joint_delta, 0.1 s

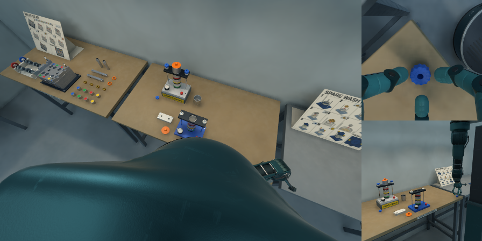R joints 60 25 53 -15 -40 -157, 307 -437 40, 0 0 -100, -25 97 0, 37, tips 0 -28 151, 23 13 151, -23 13 151. Torso joints 818. Base. Camera 90 18 892, 43 13 -89, 29 -96 0

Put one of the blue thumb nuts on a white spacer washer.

R499511440481552524490t500502500i498499499m503499499 B500500500
